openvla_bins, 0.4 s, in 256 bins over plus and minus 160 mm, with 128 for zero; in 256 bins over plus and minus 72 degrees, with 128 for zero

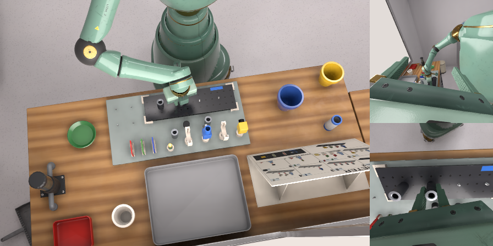R -18 -84 1396, -1 29 96, 94 -33 11, 24. L 308 -411 1015, -95 31 -3, -25 -71 66, 110. Base. Camera 1367, 1 -30 -96

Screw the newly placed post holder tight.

127 128 128 127 151 204 89 128 128 128 128 128 128 255 128 128 128
